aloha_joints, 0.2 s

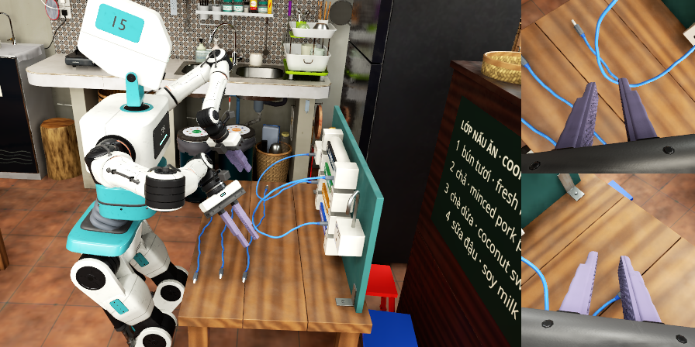R joints 106 48 -112 138 -129 97 -36, 450 -250 144, 61 -32 -73, -69 -66 -29, 28. L joints 126 29 -117 136 -99 85 -16, 402 174 169, 49 27 -83, 80 -53 29, 28. Torso joints 310. Base. Camera 493 -1317 885, -2 90 -44, 100 4 4
[2.198, 0.508, -2.034, 2.369, -1.731, 1.484, -0.287, 0.22, 1.841, 0.832, -1.947, 2.410, -2.244, 1.685, -0.632, 0.22, 0.310, 0.000, 0.000, 0.000]

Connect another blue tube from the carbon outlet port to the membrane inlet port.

[2.159, 0.538, -2.124, 2.406, -1.748, 1.511, -0.210, 0.22, 1.786, 0.702, -1.962, 2.372, -2.159, 1.799, -0.427, 0.22, 0.309, 0.000, 0.000, 0.000]
